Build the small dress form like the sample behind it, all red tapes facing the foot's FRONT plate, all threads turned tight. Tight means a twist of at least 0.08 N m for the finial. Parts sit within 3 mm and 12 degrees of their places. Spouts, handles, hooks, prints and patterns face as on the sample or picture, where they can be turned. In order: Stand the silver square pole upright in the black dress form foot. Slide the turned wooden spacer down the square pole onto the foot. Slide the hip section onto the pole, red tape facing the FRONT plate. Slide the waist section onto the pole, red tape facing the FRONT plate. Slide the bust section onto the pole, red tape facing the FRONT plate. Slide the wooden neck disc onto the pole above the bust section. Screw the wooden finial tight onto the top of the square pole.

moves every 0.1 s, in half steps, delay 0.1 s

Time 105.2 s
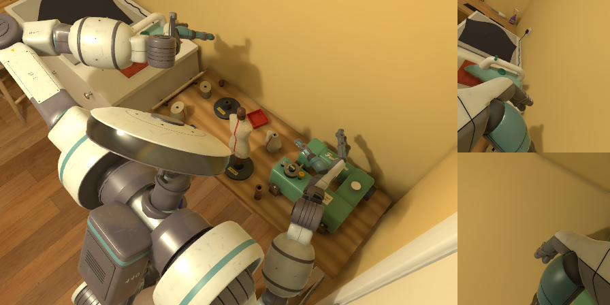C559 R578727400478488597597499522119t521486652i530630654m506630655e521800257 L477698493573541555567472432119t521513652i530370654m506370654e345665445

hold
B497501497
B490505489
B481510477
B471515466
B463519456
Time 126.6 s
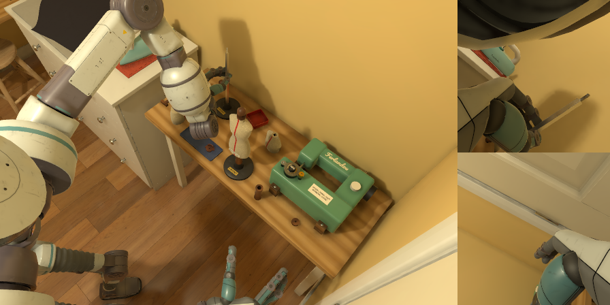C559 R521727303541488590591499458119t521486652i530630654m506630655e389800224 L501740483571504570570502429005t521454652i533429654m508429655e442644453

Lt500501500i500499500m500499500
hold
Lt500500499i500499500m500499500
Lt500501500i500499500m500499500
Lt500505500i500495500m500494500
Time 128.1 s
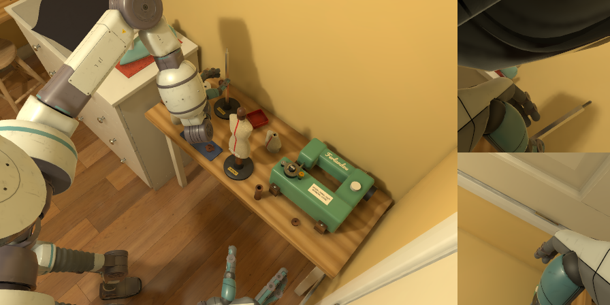C559 R521727303541488590591499458119t521486652i530630654m506630655e389800224 L496739478571504570570502429034t521469653i533415655m509415655e442644454

L494502496
hold
L500500500
hold
hold
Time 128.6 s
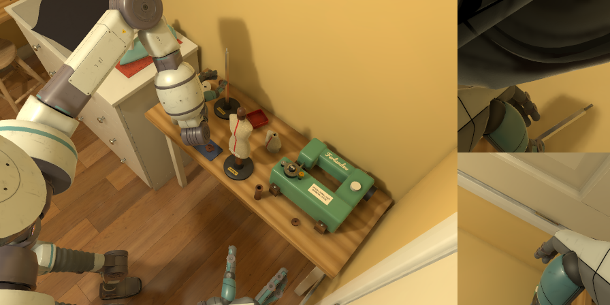C559 R521727303541488590591499458119t521486652i530630654m506630655e389800224 L494739476571504570570502429034t521469653i533415655m509415655e442644454

L505490492498504502500t500503500i500497500m500497500
L511480483494508504500t500506500i500495500m500495500
L522460465486512503500
L531444452482518505500i500497500
L538432442478524507500
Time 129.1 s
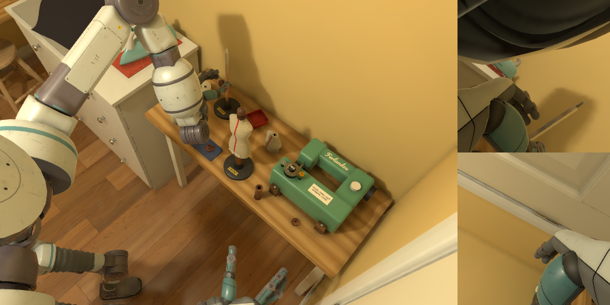C559 R521727303541488590591499458119t521486652i530630654m506630655e389800224 L497735472575509566566500425043t521473653i533410655m509410655e439638453

L540430438475526508500
L540430436475526508500
L540432434475526508500e408460522
L538434432475526510500e406476528
L536436434477528511500
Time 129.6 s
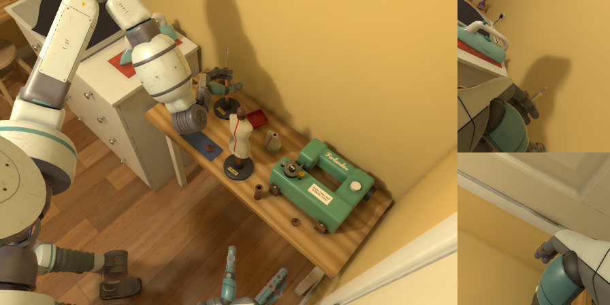C559 R521727303541488590591499458119t521486652i530630654m506630655e389800224 L509717454586527543548486413045t521475653i533409655m509410655e420620453

L539436430477528511500
L537438426477528511500
L537442424477528511500
L535446426477528511500
L533450424477528511500e464480494
